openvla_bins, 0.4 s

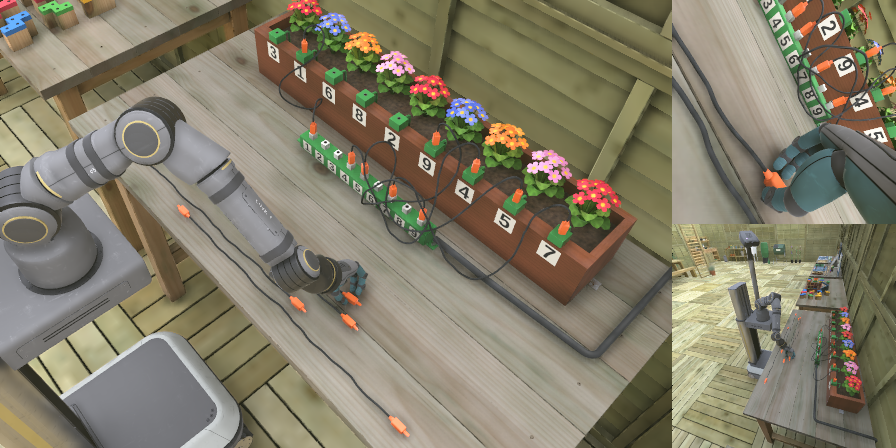R 26 137 1182, 19 71 68, 62 -62 47, 20, tips 13 23 104, 18 56 105, 3 55 105. Base. Camera 1035, 0 -61 -79

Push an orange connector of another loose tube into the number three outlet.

128 128 128 128 128 128 30 128 131 128 128 126 128 128 124 128 128 128 128
